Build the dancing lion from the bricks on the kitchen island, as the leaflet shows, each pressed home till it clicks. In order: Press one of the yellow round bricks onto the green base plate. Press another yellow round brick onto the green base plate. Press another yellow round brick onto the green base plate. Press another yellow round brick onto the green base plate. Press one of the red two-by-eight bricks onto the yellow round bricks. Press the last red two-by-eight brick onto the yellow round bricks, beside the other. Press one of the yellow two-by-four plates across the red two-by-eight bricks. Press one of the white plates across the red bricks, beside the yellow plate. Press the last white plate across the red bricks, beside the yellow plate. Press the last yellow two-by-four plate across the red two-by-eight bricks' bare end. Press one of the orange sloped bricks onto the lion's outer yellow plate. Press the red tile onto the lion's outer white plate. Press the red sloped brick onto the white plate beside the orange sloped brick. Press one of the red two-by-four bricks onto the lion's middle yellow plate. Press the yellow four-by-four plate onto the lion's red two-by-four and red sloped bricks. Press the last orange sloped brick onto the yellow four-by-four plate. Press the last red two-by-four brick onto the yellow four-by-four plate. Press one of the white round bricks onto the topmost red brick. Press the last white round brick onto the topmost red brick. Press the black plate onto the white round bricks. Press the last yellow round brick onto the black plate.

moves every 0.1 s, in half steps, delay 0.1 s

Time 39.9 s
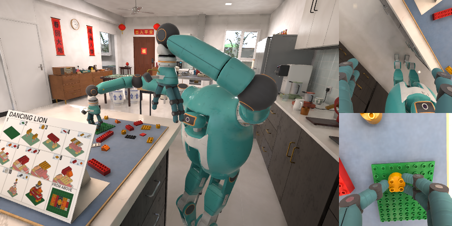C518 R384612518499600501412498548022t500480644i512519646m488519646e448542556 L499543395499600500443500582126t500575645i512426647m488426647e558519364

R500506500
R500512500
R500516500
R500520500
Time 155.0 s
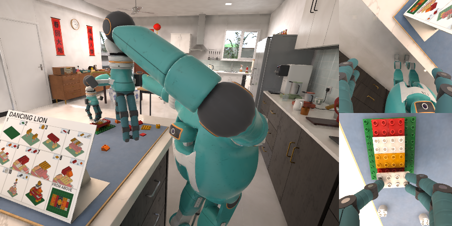C518 R382597519500600500588500452037t500471646i512525647m488525647e454536540 L472543363499600500456500590126t500575645i512426647m488426647e526519323

hold
hold
hold
R499504498
R497510500
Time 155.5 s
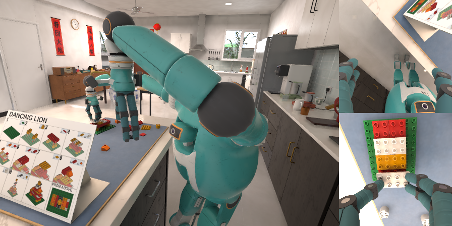C518 R382598520500600500587500451037t500471646i512525647m488525647e454536540 L472543363499600500456500590126t500575645i512426647m488426647e525519323

R497516500499500498500
R497516500
R497514500
R498510501
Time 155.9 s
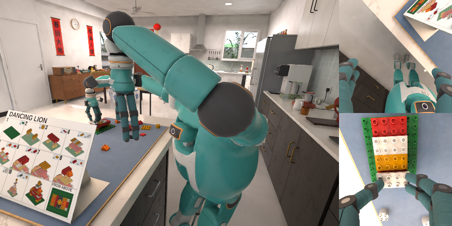C518 R381601520500600500587499451037t500471646i512525647m488525647e453537539 L472543363499600500456500590126t500575645i512426647m488426647e525519323

hold
R500502500
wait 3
Rt500521493i500485495m500483494
Rt500524491i500483494m500480493
R501500502i500482494
hold
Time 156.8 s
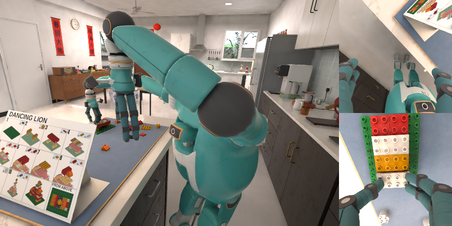C518 R381602520500600500587500451037t500471646i512525647m488525647e453538539 L472543363499600500456500590126t500575645i512426647m488426647e525519323

R500502503
R500506503
R500512500e500496497
R500518500t500526491i500481494m500479493
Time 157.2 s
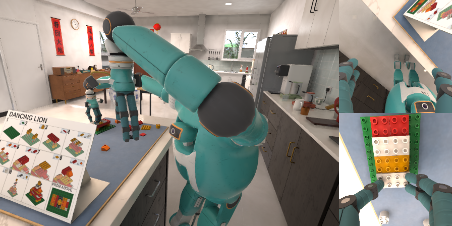C518 R381603520500600500587500451037t500471646i512525647m488525647e453538540 L472543363499600500456500590126t500575645i512426647m488426647e525519323

R500526500t500529489i500479493m500476492
R500532500t500532487i500476492m500474491
R500534500t500533486i500475491m500473490
R500534500
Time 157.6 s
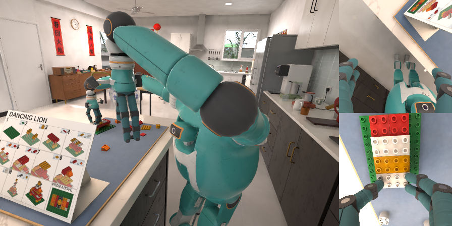C518 R381604520499600499587500451037t500471646i512525646m488525647e453537539 L472543363499600500456500590126t500575645i512426647m488426647e526519324

R500532500
R498528501
R498518501
R498510501
